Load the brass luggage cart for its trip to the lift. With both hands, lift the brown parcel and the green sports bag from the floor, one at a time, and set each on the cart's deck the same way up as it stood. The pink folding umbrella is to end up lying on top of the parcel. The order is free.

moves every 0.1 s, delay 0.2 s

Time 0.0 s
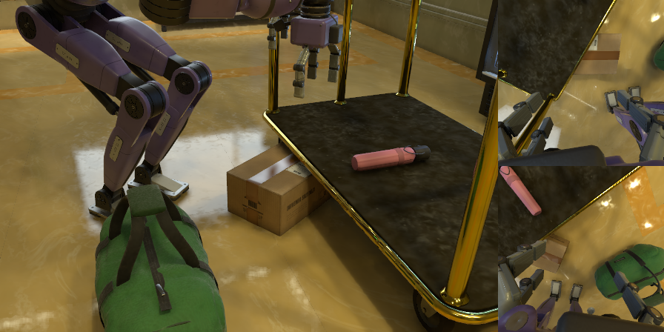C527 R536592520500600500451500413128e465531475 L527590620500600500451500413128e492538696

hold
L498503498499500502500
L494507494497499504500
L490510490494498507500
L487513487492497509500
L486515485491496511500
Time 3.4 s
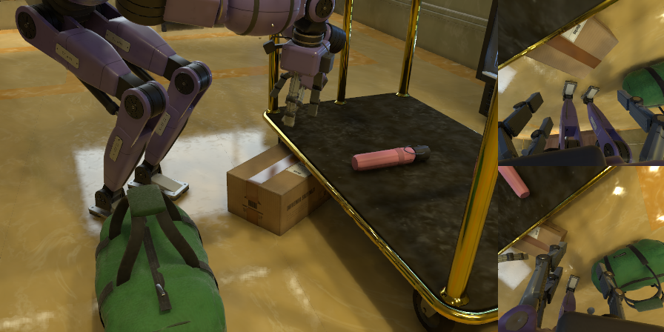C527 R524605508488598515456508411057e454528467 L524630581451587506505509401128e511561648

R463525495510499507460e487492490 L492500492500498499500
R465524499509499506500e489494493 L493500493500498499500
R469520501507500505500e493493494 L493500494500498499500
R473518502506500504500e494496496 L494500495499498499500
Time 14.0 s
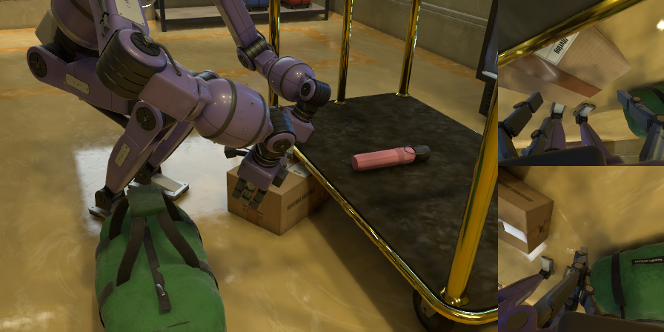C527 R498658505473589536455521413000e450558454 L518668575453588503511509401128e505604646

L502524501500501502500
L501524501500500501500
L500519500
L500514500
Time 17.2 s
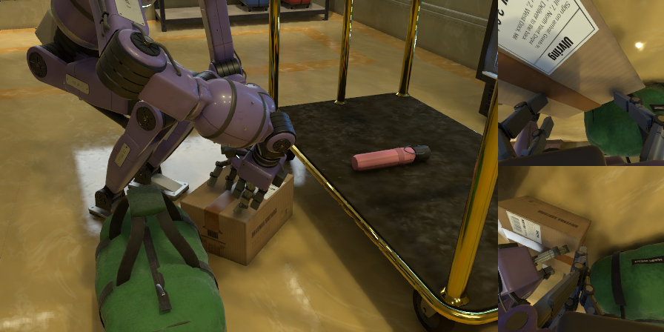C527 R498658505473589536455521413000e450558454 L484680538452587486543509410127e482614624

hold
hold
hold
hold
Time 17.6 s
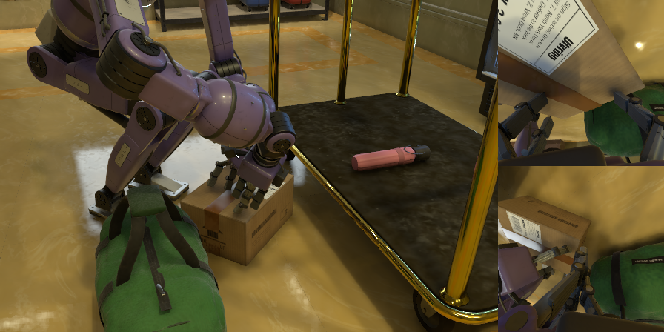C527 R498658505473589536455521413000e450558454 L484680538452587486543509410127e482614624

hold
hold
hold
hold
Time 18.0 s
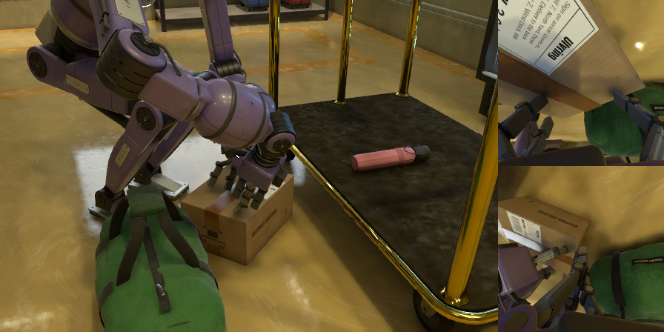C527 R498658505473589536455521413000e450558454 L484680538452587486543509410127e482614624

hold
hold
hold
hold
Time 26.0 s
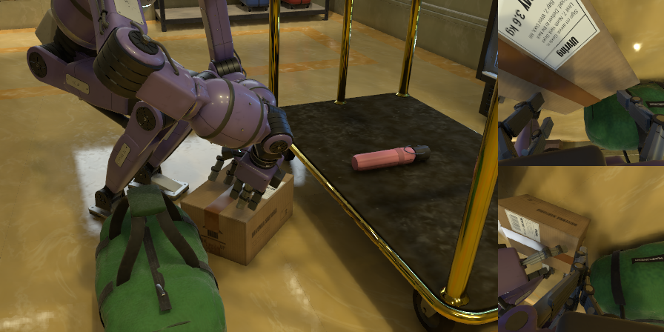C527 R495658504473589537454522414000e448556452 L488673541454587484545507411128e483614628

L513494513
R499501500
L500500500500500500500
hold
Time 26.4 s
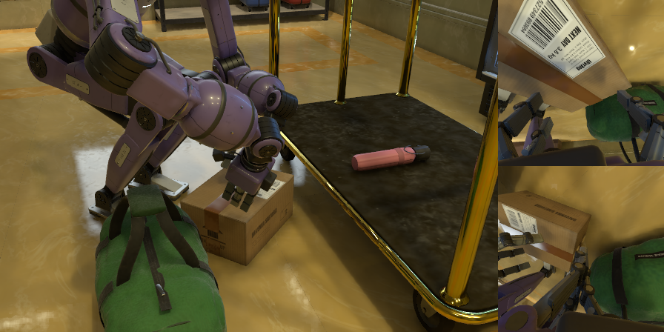C527 R492659505474588539453524415000e446555451 L495670548454587482546506412128e485613634

L500500500
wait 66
L501500501
R497501500 L507500507500499499500
R494503499501501500500e498496498 L513500514499498499500
R491505500501502500500e498496498 L518500523498497498500
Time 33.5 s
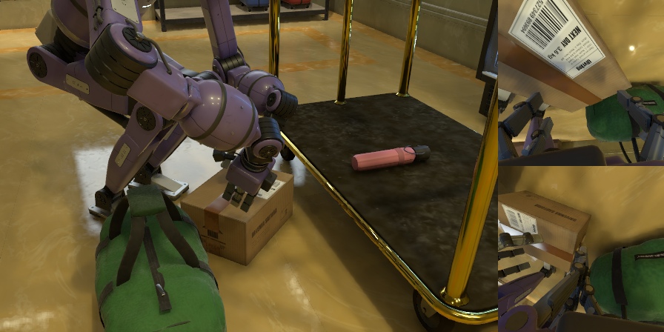C527 R492659505474588539453524415000e446555451 L495670548454587482547506412128e485613635

R489507502501502500500e496497498 L521501530498496496500
R488509505501503499500e496500499 L522501537498494494500
R489510506501503499500e497499499 L520502542498493493500
R489510507501503499500e497502500 L517504545497492492500
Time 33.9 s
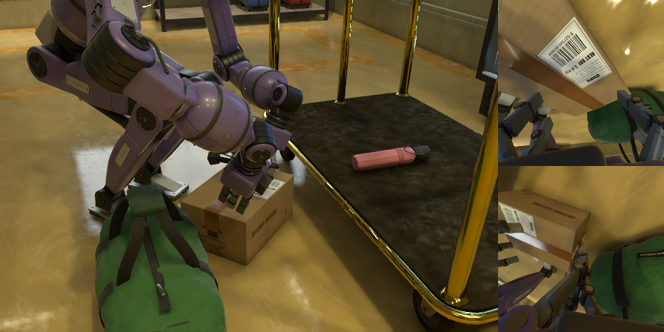C527 R487662505475587541451525417000e445554451 L503670559460589477552501414128e484610648

R490511507501504499500e498501500 L513506546497491491500
R490513506500504499500e499503501 L511508547498491490500
R492514505500503499500e501502501 L510510547498491489500
R492514505500503500500e503501501 L509512545498491488500
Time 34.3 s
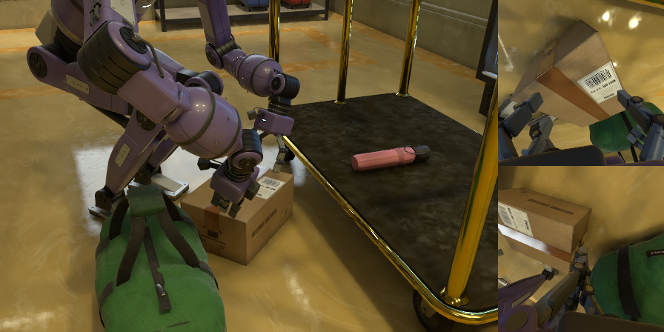C527 R483667508478587544447527420000e444554451 L510672579475592470561491422128e473603667

R494513503500503499500e503504502 L508512540498491489500
R495511503500502499500e501502501 L509512534498491490500
R495510502500502500500e502504502 L508512528498492491500
R497508501500502500500e500502501 L507510522499494492500
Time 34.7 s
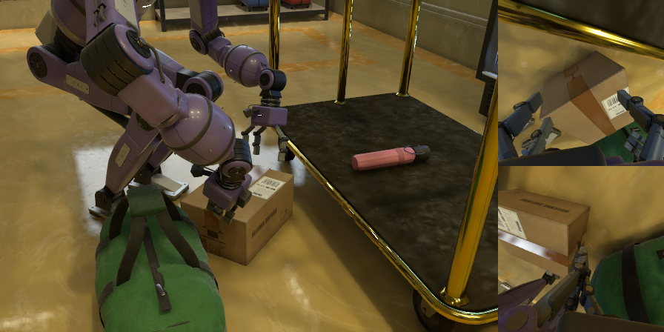C527 R479673510481587545443528422000e445556451 L514677598495593465569478431128e459595678

R497507500 L506507517500496494500
L503504509500498497500
L501502503500499499500
R500500500
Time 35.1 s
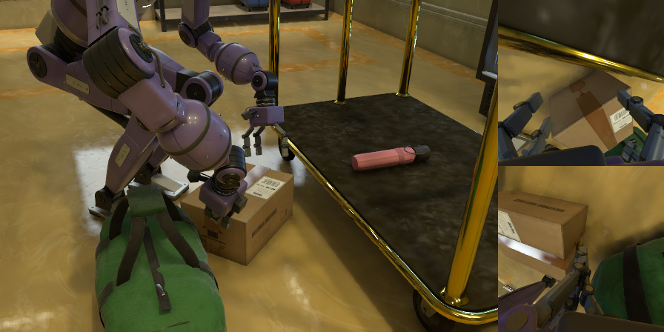C527 R478676510482587545442528423000e445557452 L517680607507593463571470437128e453592681

L500500499
hold
hold
hold
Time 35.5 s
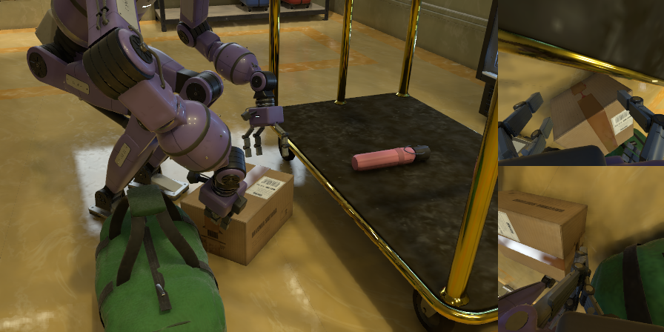C527 R478676510482587545442528423000e445557452 L517681607508593463572469437128e452592680

L500500499
hold
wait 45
R501508503500501498500e504503502 L499509497
R502516506499501496500e507508505 L497518494499500499500
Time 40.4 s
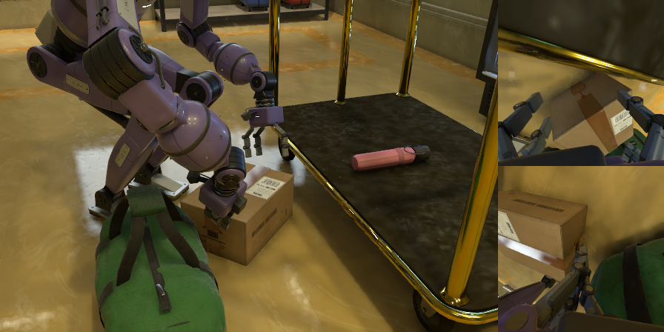C527 R478676510482587545442528423000e445557452 L517681607508593463572469437128e452592680

R503521509499502493500e505508505 L496523492499500498500
R504522510499503490500e505508505 L495524491499501497500
R506520512499503488500e505510506 L493522487498501497500
R508517515499502489500e508509507 L492519486498500498500
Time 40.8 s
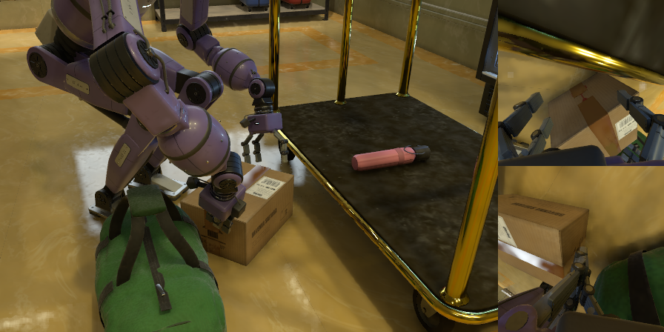C527 R479683513490589545442532425000e448561454 L516689604509592462571467437128e451596676

R509513516499501493500e511509508 L491515484499500499500
R510509517 L491511484
R508505514 L491506486
R509503517 L490503483
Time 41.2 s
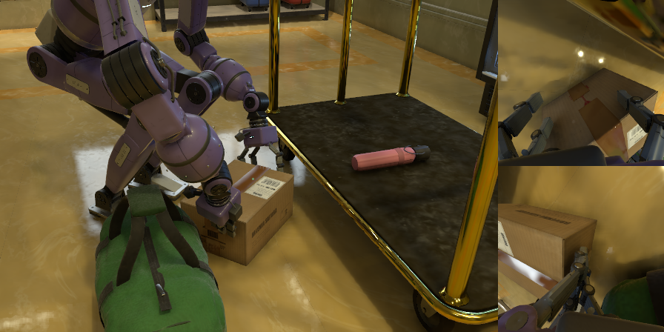C527 R482690520503590544445538425000e452564457 L513696598512591460569464437128e450599670

R510502517 L490503483
hold
R510502517
hold
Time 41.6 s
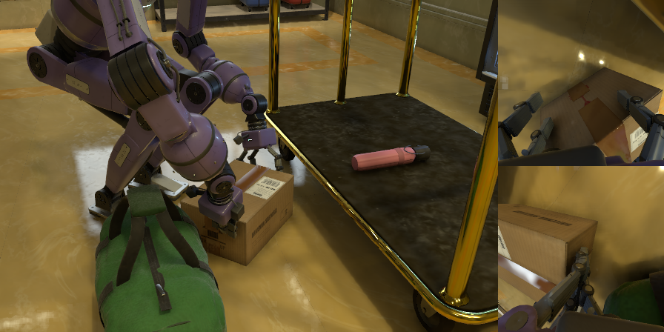C527 R482691520501591541445535424000e453564458 L513697598512591462569464437128e449599670

R510501517
R510497517 L490499483
R510491517 L490493483
R509482518 L491484484
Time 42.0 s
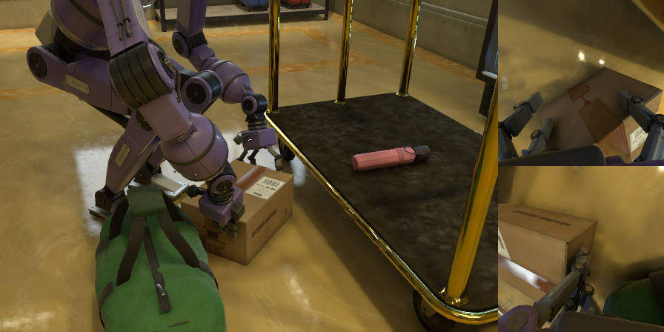C527 R483691520501591541445535424000e453564458 L512697598512591462569464437128e449599670

R508475518 L492477484498501500500
R508476518 L493477484
R509480519 L493481484
R509486519 L494488485
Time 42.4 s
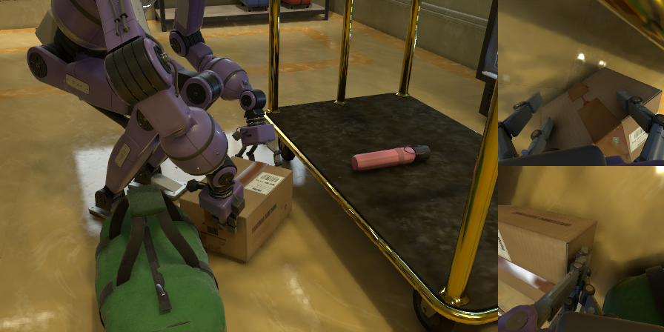C527 R483684519501592540445534423000e451559455 L512690598513592462570464438128e445597671

hold
hold
hold
R509486518 L494488483
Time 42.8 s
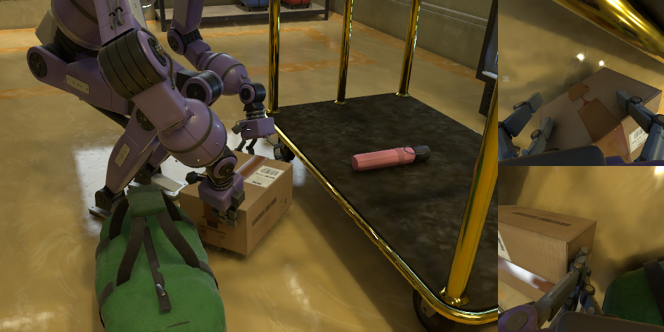C527 R483681519501592540445534423000e451558454 L512687598513592462570464438128e445597671

R509475517e501489496 L494477481
R510465513505502498500e498481492 L496466477
R510459508505503498500e494476490 L497460472497503501500
R511455503 L500457465497504501500
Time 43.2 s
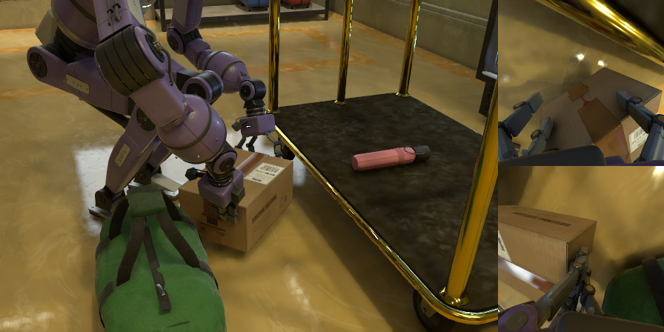C527 R483675519501592539445533423000e449552451 L512681597513592463570465438128e444596672

R512455498506503497500 L503456460497505501500
R514457493506504497500 L505457455497505501500
R514459490506505498500 L505460452497505501500
R514461488505505498500 L506462449497506501500
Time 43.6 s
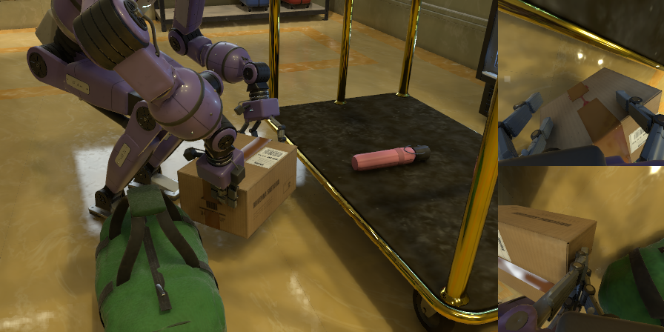C527 R484658511502592539443533425000e442537445 L515664589512592462568465435128e449599669

R515464487505505497500 L507464448497507501500e538521470
R516467486505506497500 L508466447496507501500
R517468486505506497500 L509468447496507501500
R518469486505506497500 L510469446497507501500
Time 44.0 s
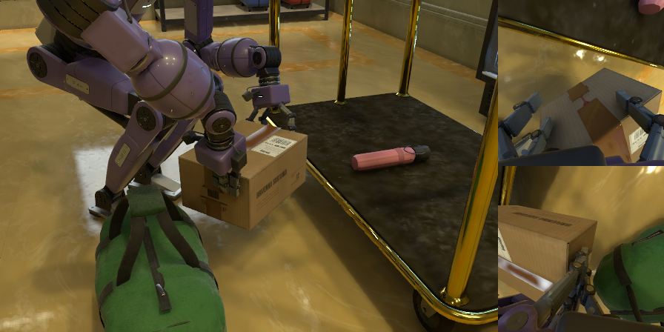C527 R486643498504592539438533429000e431525443 L522649574510592462564465432128e464607659

R519471486505506497500 L511471446497508501500
R520473487505507497500 L512472447496508501500
R522473489504507497500 L513473449496508501500
R523474491504507496500 L515473450497509501500
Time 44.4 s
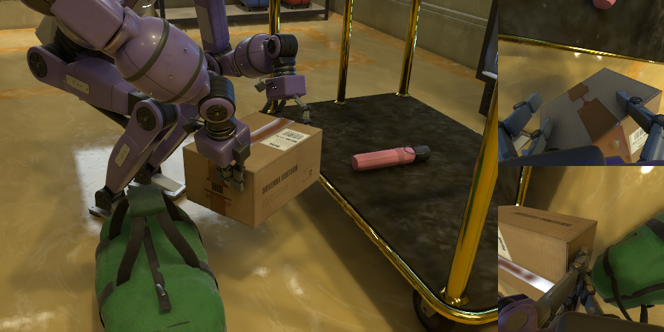C527 R490631485507592539433534434000e424518443 L531638557507592462559465427128e483612642

R526475494504508496500 L518474452497509501500
R529476499504509496500e504493500 L522476457497510502500e543490462
R532477508504509497500 L526477464497511502500
R537479522504510496500 L530480477497511501500
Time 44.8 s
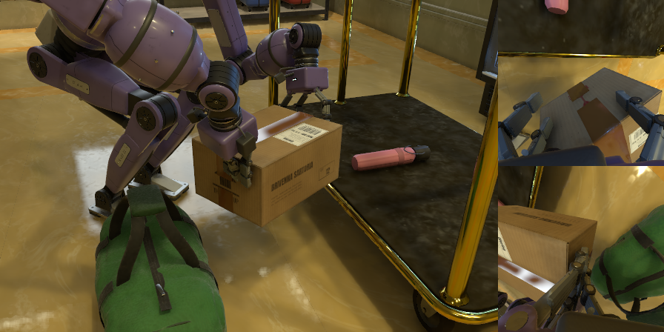C527 R495622474512592538426534441000e421514443 L544628542502592461551465421128e503609627

R539483535504510496500 L531484491497511501500
R540487548504509496500 L529489505497510501500
R539490555503509496500 L525494514498509501500e527482519
R536492559503508495500e530513500 L521498520498508501500e522483526
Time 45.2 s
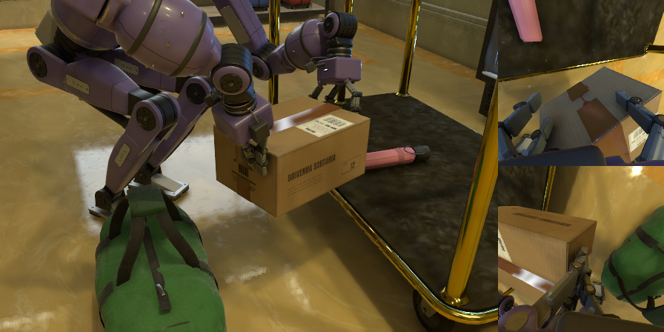C527 R505616479516592536419534452000e426514443 L562621540496592460540465415128e518602624

R535494560504506495500e533515501 L517500523498508501500e512488522
R533496560504506495500 L513501524498507501500
R533496560504506495500e537521505 L512503526498506502500
R533496560504505495500e538525507 L510505527499506502500
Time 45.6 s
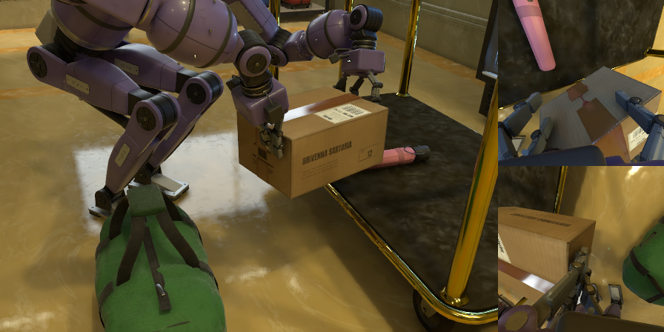C527 R514616499519592534415533459000e439519444 L577620554493592461531464412128e526594635

R532498560504505495500e542523510 L509506527499506502500
R532498560505505494500 L508507528499505502500
R531498559504504494500 L507508529499505502500
R531498559504504494500 L506508529499505502500
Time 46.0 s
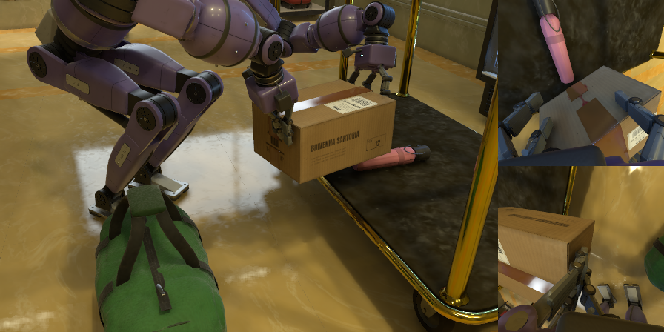C527 R521618520521592532412532465000e455528447 L587622571490591461525464410128e529590644

R531499558504504494500 L506509529499505502500
R531499558504504494500e542524526 L505510529499504502500
R532500557504504494500 L504510530499504502500
R531500557504504494500 L504511530499504502500
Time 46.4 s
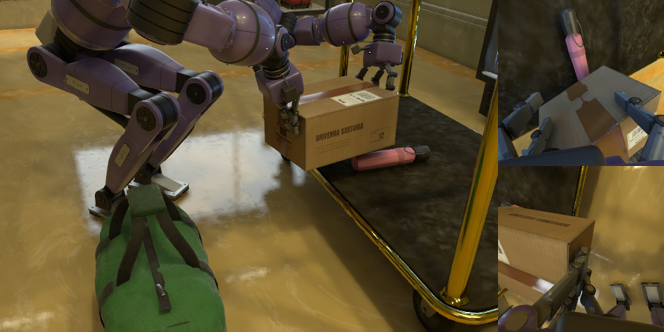C527 R528621541523592531411533469000e472538457 L596625588488591461520464409128e530585652

R531501557504505494500 L504512530500504502500
R531502557504505494500e534526539 L504514531500504502500
R532503556504505494500e532523541 L504515531500503502500
R532504554503505494500 L503516531500503502500
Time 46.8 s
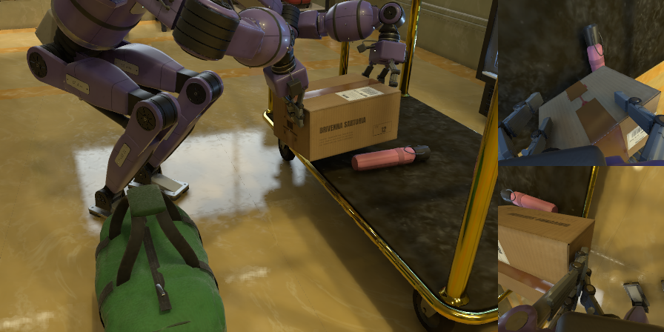C527 R533625562524592530409532473000e487548471 L604628606487591462515464408128e533580656

R532506553 L503518529500503502500
R531509549503504494500 L501522526500503503500
R529512542504505493500 L499525521500503503500
R526514532 L495528512
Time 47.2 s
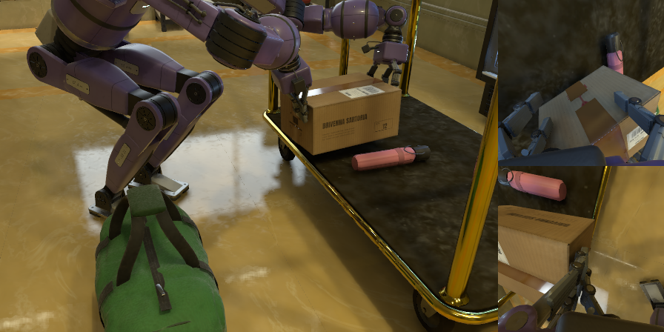C527 R539631582525592529408532476000e497557489 L611634623486591462512464408128e537574657

R524515522503503494500 L491529504
R522512514 L489526497
R518509508e499509508 L487521492
R512507506e498507504 L491515491
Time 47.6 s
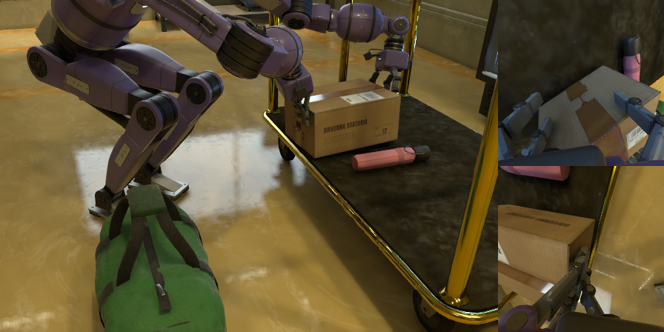C527 R542640592526592529408533478000e498564497 L615644632485592463511465407128e542571652

R506506504 L496512493
R499505501 L503508495
R492502498501502498500 L508505499
R487485494 L511485506
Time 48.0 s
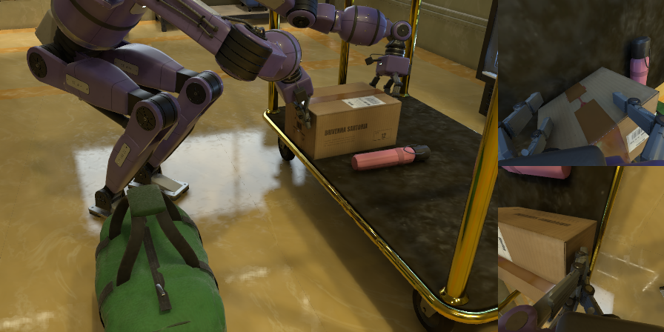C527 R542641592530590530409537480000e497565496 L616647631482591463511465407127e547568646

R487467492 L512464509
R492473494 L507473507
L502492503
hold
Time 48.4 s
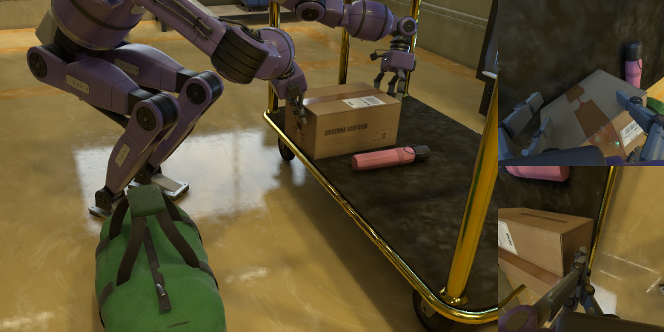C527 R537633590532590531410538481000e496562491 L620639633483591463510464407128e550562646

L500500500
hold
hold
hold
hold
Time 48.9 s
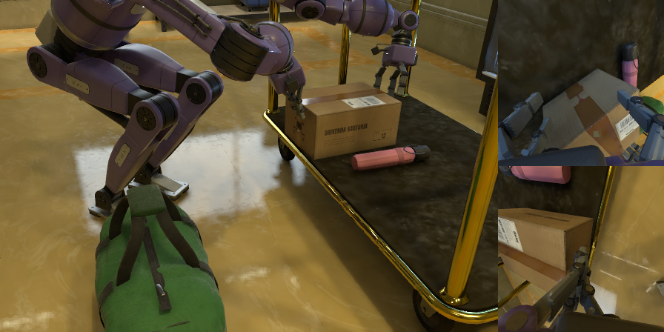C527 R537632590531590531409538481000e496562491 L620638634483591462510464407128e550562646

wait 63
R496502495499500502500 L506493498500501497500
R491504490498499504500 L512487494500501493500
R486507484497500506500e499493493 L516486488501501489500
R483509480496500508500 L517490481500501486500
R480510477496500508500 L517493474499502484500
